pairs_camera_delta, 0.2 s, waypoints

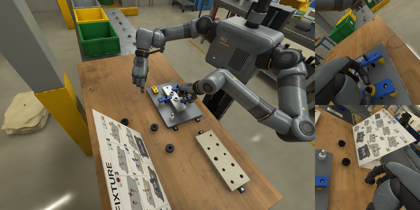R -76 -101 714, -7 64 76, -19 74 -64, 45, tips 17 5 121, 27 89 123, 6 44 75, -13 40 67. L 152 -34 767, -8 65 76, 62 63 -47, 9, tips 17 -28 108, 25 -62 109, 6 -45 64, -14 -43 57. Base. Camera 626, 7 -64 -76

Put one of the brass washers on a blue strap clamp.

R: position x=-45 y=-9 z=+10 rotation rx=-0.7 ry=+6.1 rz=+7.2 grip=-14 thumb thumb_x=+0 thumb_y=+11 thumb_z=-14 index index_x=-1 index_y=-12 index_z=-14 middle middle_x=+0 middle_y=+0 middle_z=-1 ring ring_x=+0 ring_y=+0 ring_z=+0 | L: position x=+0 y=-11 z=-16 rotation rx=+0.4 ry=-0.3 rz=-0.5 grip=+3 thumb thumb_x=+0 thumb_y=+0 thumb_z=+0 index index_x=+0 index_y=-3 index_z=+0 middle middle_x=+0 middle_y=+0 middle_z=+2 ring ring_x=+0 ring_y=+0 ring_z=+0 | base forward=+0 left=+0 turn_left=+0.0
